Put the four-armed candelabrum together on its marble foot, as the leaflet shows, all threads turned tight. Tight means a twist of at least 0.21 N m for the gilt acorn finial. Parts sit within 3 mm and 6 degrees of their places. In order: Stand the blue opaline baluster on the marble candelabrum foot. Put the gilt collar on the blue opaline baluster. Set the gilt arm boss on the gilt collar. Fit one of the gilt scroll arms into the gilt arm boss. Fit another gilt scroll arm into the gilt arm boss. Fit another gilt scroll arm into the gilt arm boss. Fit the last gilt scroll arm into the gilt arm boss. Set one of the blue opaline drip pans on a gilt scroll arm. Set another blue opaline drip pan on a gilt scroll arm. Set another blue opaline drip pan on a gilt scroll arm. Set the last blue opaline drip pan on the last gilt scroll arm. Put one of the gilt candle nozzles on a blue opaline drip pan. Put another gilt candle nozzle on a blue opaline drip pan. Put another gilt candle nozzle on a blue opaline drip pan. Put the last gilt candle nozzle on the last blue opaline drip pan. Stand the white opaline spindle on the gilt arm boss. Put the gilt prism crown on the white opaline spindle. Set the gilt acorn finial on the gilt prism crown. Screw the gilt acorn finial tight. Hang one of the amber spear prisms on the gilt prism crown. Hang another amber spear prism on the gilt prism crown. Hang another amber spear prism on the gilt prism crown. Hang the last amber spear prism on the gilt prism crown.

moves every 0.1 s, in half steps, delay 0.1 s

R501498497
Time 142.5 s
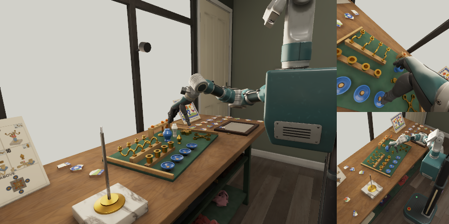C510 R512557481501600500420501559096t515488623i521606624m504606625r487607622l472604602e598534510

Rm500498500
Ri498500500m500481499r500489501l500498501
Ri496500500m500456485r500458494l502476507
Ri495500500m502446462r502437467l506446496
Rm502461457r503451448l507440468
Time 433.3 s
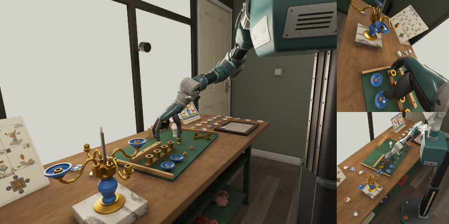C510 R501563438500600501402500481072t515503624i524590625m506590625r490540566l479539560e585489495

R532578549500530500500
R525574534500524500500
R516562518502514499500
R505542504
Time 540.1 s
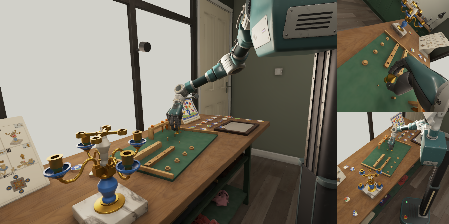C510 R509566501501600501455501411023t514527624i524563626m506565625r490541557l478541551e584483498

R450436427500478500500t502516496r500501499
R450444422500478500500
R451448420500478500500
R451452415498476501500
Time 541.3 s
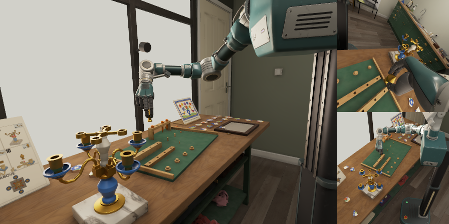C510 R477536448501600501505501400023t514527624i525563626m506565625r490542556l478542551e550492487

R464462406500476500500
R466464405500478500500
R468464404500478500500
R467466402500478500500
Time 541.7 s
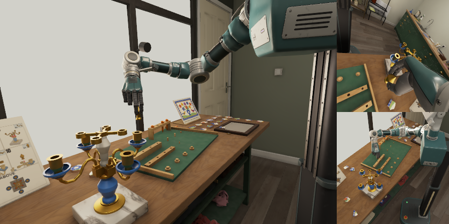C510 R468529428501600501522501403023t514527624i524563626m506565625r490543556l478542551e533493476

R469468401498476501500
R472468399498476501500
R475470400501478502500
R476472398501478502500
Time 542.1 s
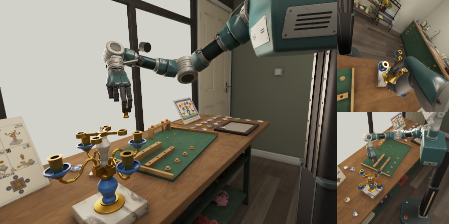C510 R461522407500600501539500408023t514527624i524563626m506565625r490543556l478542551e518491462

R477476397500476500500e439470422
R479480396500480500500e443460426
R482484397498484501500e450458427
R486490408498490501500
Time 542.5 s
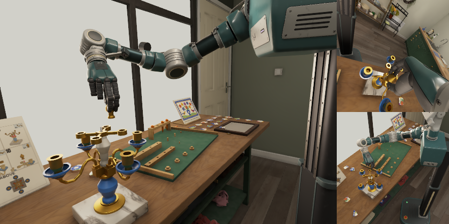C510 R455518385501600500553500415023t514527624i524563626m506565625r490543556l478542551e506483446

R492500429501494502500
R497506456
R501504481
hold
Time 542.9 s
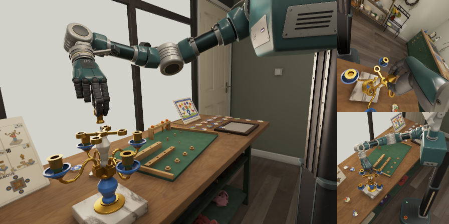C510 R454519374500600501555501416023t514527624i524563626m506565625r490543556l478542551e503482437

hold
R502498499
R503500496497500499500
R503506496496500497500
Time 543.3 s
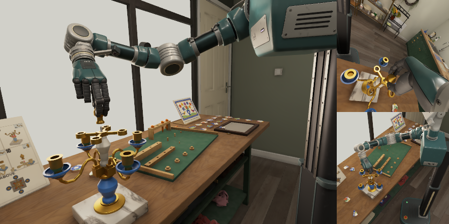C510 R454519375500600500555500416023t514527624i524563626m506565625r490543556l478542551e503482437

R502512499496500497500
R502514499
R504516498
R504516498
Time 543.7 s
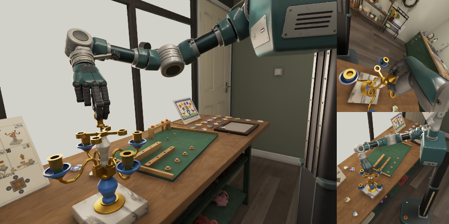C510 R454522375501600498555498416023t514527624i524563626m506565625r490543556l478542551e504484437

R504512498
hold
R502500499
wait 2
Rt504516496i498490497e495490503
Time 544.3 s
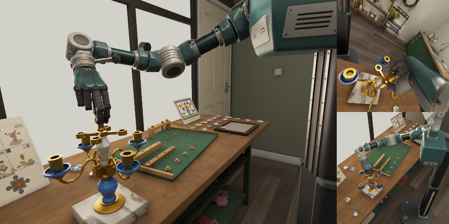C510 R454524375501600498555498416022t514527624i524564626m506565625r490543556l478542551e504484437

Re489476510
Re489468513
Re489466513
Re489468510
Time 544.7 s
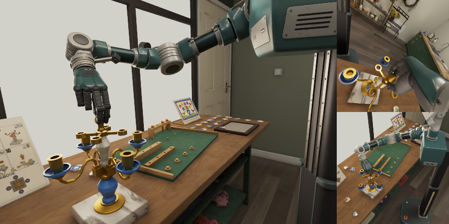C510 R454524375501600498555498416023t515527624i524564626m506565625r490543556l478542551e502478440

hold
hold
hold
R502498499500530500500
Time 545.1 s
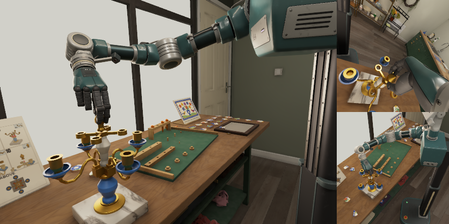C510 R454524375501600498555498416022t515527624i524564626m506565625r490543556l478542551e502476441

R503498496501562502500e522512559
R504500498501582502500
R502500499503594501500
R501498497502596499500
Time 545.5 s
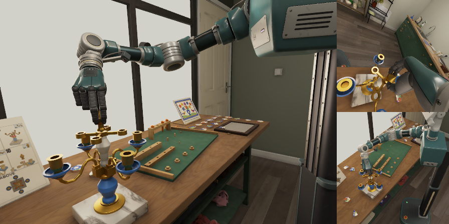C510 R454524375500600499511499401022t515527624i524564626m506565625r490543556l478542551e508479455

R501500497500592500500
R502500499500590500500t502516496e520510530
R502500499502588499500
R501500497502590499500
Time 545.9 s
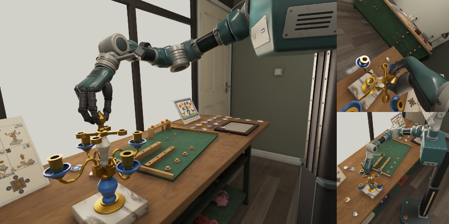C510 R454524374501600500446501416022t515527624i524564626m506565625r490543556l478542551e513480462

R503502496503596501500
R504500498501602502500
R502500499500604500500
R501500497502604499500
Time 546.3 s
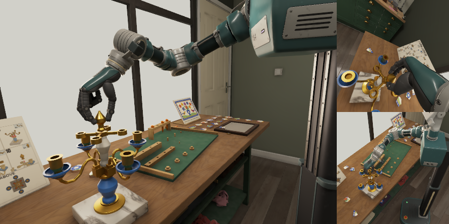C510 R454524374501600500404501472022t515527624i524564626m506565625r490543556l478542551e511486455

R501500497502602499500
R501500497503592501500t501516495
R504500498503572501500
R504500498500548500500e492502455
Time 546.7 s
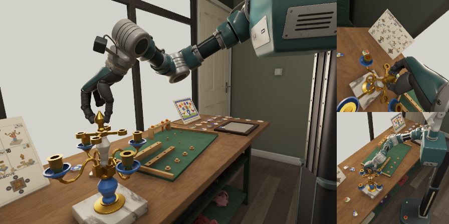C510 R453524374501600501409500541022t515527624i524563626m506565625r490543556l478542551e508491438

R504500498500522500500
hold
hold
Rt501509498i499495499m500496499
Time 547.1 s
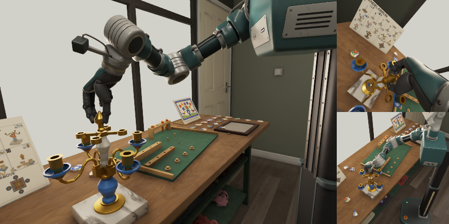C510 R453524374500600501416500554023t514527624i524564626m506565626r490543556l478542551e507491435

Rt500501500i500499500m500499500
Rt500499500i500501500m500501500
Rt500498500i500501500m500501500
Rt500498500i500502500m500502500
Rt500497500i500502500m500502500
Rt500495500i499508499m500506499r500498502l500499501
Rt501497500r500499504l501498505
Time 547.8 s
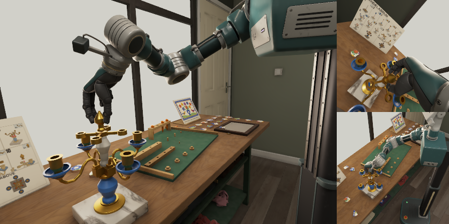C510 R454524374501600501416500554032t514522624i525569626m506570625r490542557l478542551e507491435

Ri499504500m500503500r500499503l500499504
Rr500499506l501498504
R502500499500488500500l501498503
R502498499500460500500r500499505l501499503
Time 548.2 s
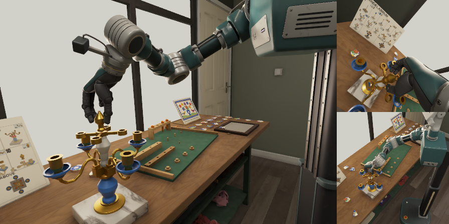C510 R454524374501600501414500551037t515521624i524573626m506573625r490540563l479539557e507491436

R502498499500432500500r500500502
R502498499500412500500r500500502l500500501
R502498499498402501500l500500501e518474586
R502496499498398501500
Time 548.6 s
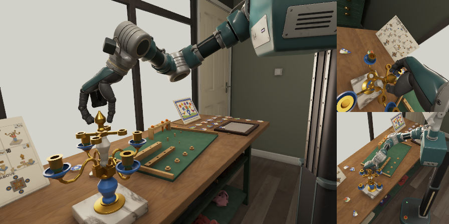C510 R454524374501600501400501493037t515521624i524573626m506573625r490540566l479538559e510487451

R504498498500400500500l500501501
R503498496500402500500
R503498496497404499500e500456534
R503496496497408499500e484430522
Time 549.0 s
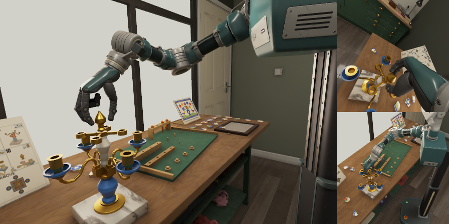C510 R454525374501600502430502428037t515521624i524573626m506573625r490540566l479539560e512480462

R499496498498414501500
R499496498498414501500e481478481
R503500496499412498500
R501498497500408500500
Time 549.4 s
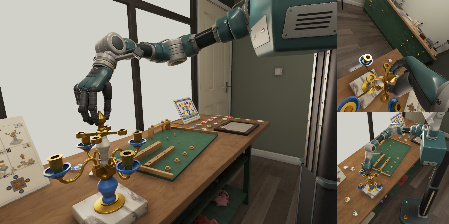C510 R454524375500600501487501401037t515521624i524573626m506573625r490540566l479539560e508473459

R502498495500404500500
R503500496500400500500
R503500496500398500500
R501498497500410500500
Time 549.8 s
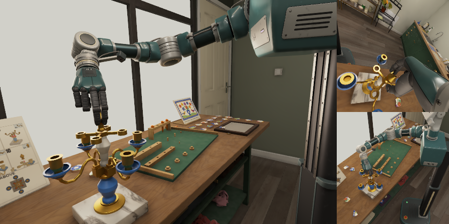C510 R454524375500600500557500418037t515521624i524573626m506573625r490540566l479539560e501473441

R504498498500432500500
R504498500501458502500
R503498501503482501500
Re494488485
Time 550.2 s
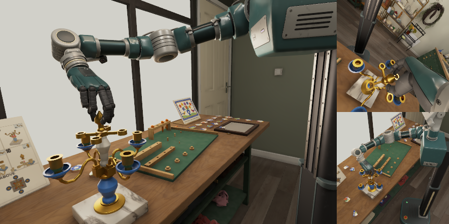C510 R454524374500600500581500442037t515521624i524573626m506573625r490540566l479539560e498470430

hold
hold
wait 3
R504502498
hold
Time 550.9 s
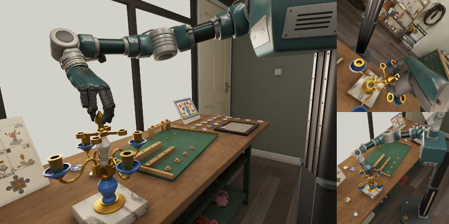C510 R454524375500600501581500442037t515521624i524573626m506573625r490540566l479539560e497469430

hold
Ri500498500m500499500
Rt500506500i500492500m500494500
Rt500511500i500488500m500488500
Rt500511500i500493500
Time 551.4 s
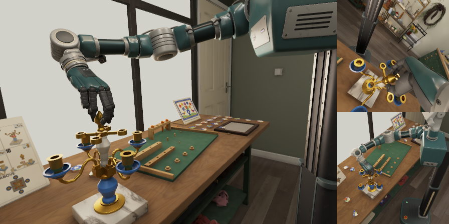C510 R454524375500600501581500442026t515526624i524566626m506567626r490540566l479539560e497469430

Rt500499500i500498499m500498500
Rt501506498i499494498m500498498r500500499l500500499
Rt501513496i499491497m500495497r500500497l500500497
Rt501518495i498489497m500492496l501500497
Rr500500497
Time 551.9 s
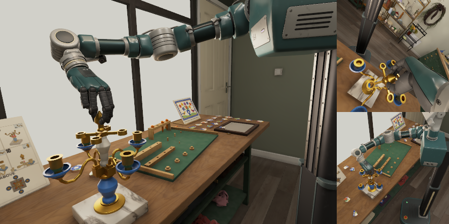C510 R454524375500600501581500442023t515527624i524565626m506565625r490540564l478539558e497469430

Ri498489497m500492497r500500497l501501498
Rr500500497l500500498
Rr500500497l500500498
Rr500500497l500500498
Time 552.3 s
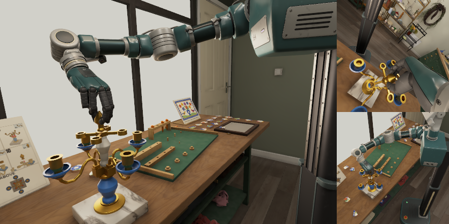C510 R454524375500600501581500442023t515527624i524564626m507565625r490540561l479540555e497469430

hold
R504500498500518500500r500501498l500501498
R504500498500548500500
R504500498500574500500
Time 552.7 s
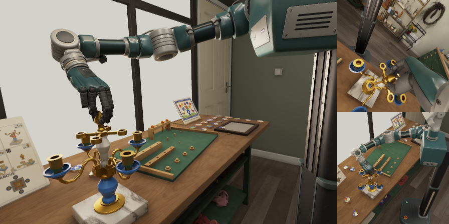C510 R454524374501600501575500434023t515527624i524564626m507565625r491541558l479541552e499471435

R502500499498592501500t503517495r499501499l500501499e530520595
R502500499499600503500
R502500499500604500500
R502500499500598500500r500501499
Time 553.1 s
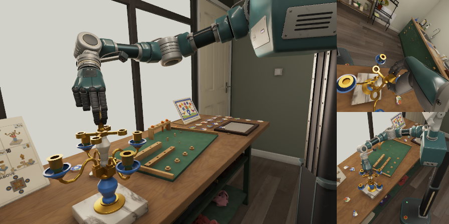C510 R454524374500600501517501401022t514527624i524564626m507565625r490541557l478542551e506474455

R502500499498590501500
R502500499500584500500
R504500498500582500500
R504502498501582502500e508510507
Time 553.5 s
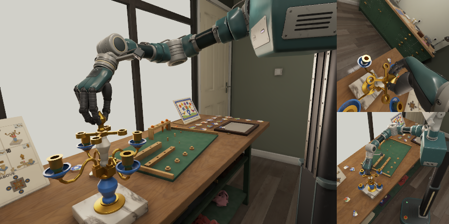C510 R454525374501600501452501412022t514527624i524564626m507565625r490542556l478542551e510472464

R504502498503588501500
R504502498502594499500
R502502499502600499500t505516496m499491497r500501499
R502502499503604501500e478528437
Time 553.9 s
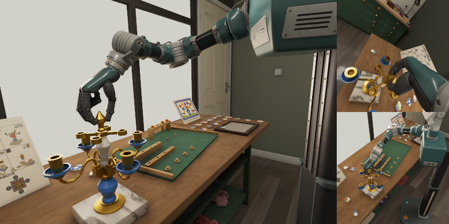C510 R454525374501600500408501460022t514528624i524564626m507565625r490542556l478542551e510478459

R504502498504604500500
R504502498504604498500e473522410
R504502498504594498500
R504500498504574500500
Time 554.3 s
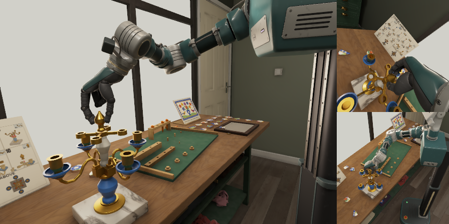C510 R454525374501600499406501534022t515527624i524564626m506565625r490543556l478542551e505483443

R504500498504546500500
R504500498502520499500
R504500498502506499500
hold
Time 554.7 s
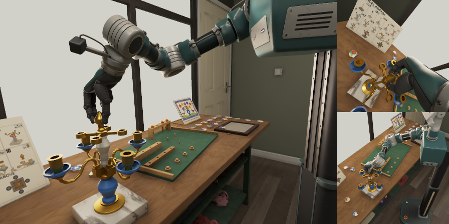C510 R454524374500600500419500559022t515527624i524564626m506564625r490543556l478542551e504484437

hold
Rt501509498i499495499m500496499
Rt500499500i500499500m500499500
Ri500501500m500501500
Rt500498500i500501500m500501500
Rt500498500i500502500m500502500
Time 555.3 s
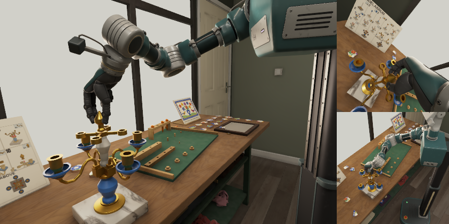C510 R454524374501600501419500559026t515525624i524566626m506566626r490543556l478542551e504484436

Rt500497500i500502500m500503500
Rt500495500i499508499m500507499r500499504l500498502
Rt500497500i499506499m500505499l501497503
Rm500503500r500498507l501498505
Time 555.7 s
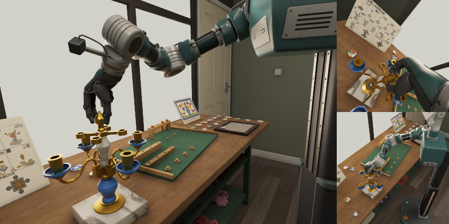C510 R454525374501600501419500559037t515521624i524573625m506572625r490542559l478540553e504484436

Ri501500500
R502500499500484500500i500499500r500501503l500500503
R502498499500454500500r500500502e505486545
R503498501498428501500r500500502l500500502
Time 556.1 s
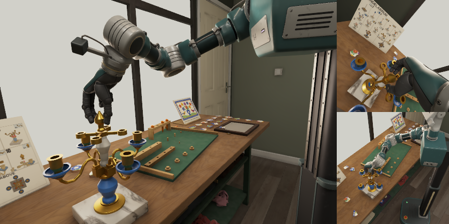C510 R454525374501600501411500546037t515521624i524573625m506573625r490541564l479539557e504483440

R503498501498408501500r500499502e518476586
R504500500500398500500l500500502
R502498499500394500500
R503498496500398500500e520466564
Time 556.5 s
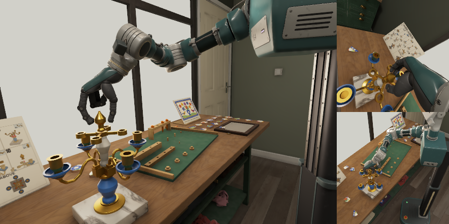C510 R454525375501600502403502475037t515521624i523573625m506573625r490540566l478539559e509478457

R503498496498404501500
R501496497498408501500e504460529
R499498498498414501500
R499496498498418501500
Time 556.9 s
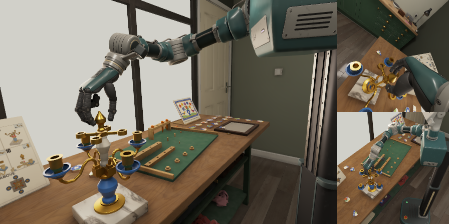C510 R454525375500600502440501420037t515521624i523573625m506573625r490540566l478539560e510470464

R501500497499418498500
R501498497500418500500
R503500496500414500500
R503500496500406500500
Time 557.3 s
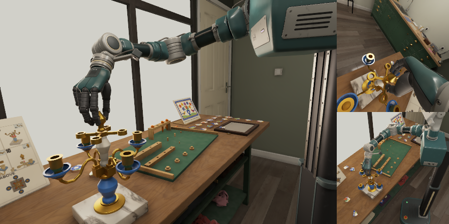C510 R454524375500600501497501400037t515521624i523573625m506573625r490540566l478539560e507472457

R503500496500398500500
R503500496500394500500e462486398
R503498496500400500500e465472394
R503498496500418500500
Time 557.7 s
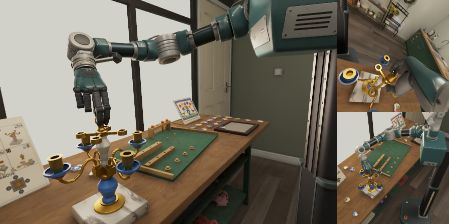C510 R454525375500600500566500425037t515521624i523573625m506573625r490540566l478539560e499470438

R504498498503442501500
R503500501503470501500
hold
hold
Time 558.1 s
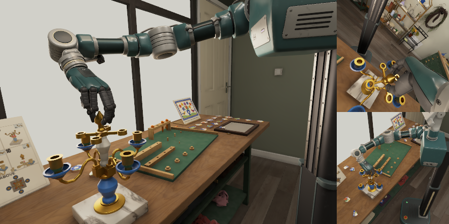C510 R454524374501600500584499446037t515521624i523573625m506573625r490540566l478539560e497468429

hold
R504498498
Rm500499500
Rt500506500i500494500m500494500
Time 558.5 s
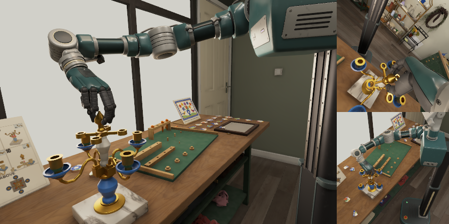C510 R454524375500600500584500446037t515521624i523573625m506573625r490540566l478539560e497468429

R504500498501500502500t500512500i500488500m500488500
Rt500511500i500489500m500489500
R504498498t500503499i500500499m500500499l501500499
Rt501510496i499499498m500499497r500500498l501501498
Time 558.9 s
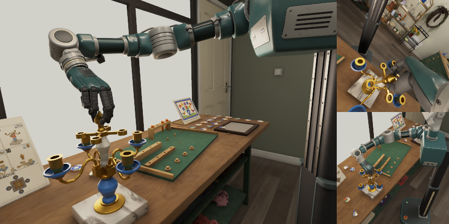C510 R454524375500600501584501446025t515525625i524565626m506565626r490540566l479539559e497468429

Rt501516495i499496498m500496497r500500497l501500497
Rm500494498l501500497
R505498497500518500500t501515496i499492498m500492498r500500497e502498517
R505498497500548500500r500500497l500500498
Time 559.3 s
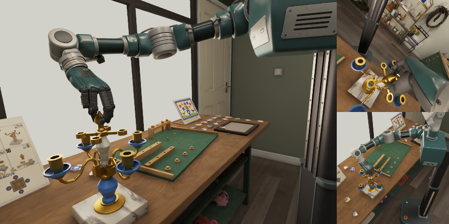C510 R453524375500600501581501441023t515527624i524566625m506565625r490540562l479539556e497468431

R504498498500574500500t502516496l500500498
R504500498498592501500r500500497l500500498e528516596
R504500498498600501500
R504500498498604501500r500501497l500501498
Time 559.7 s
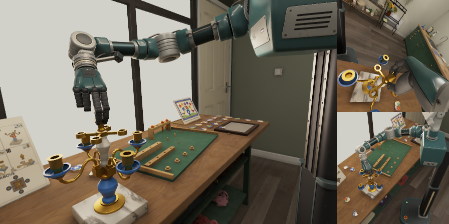C510 R454525375500600501531501405023t514527624i524565625m506565625r491540559l479539554e503470450

R501500497500598500500e528488571
R501498497500588500500
R504500498498580501500r499501499l500501499
R504500498498578501500e514492527
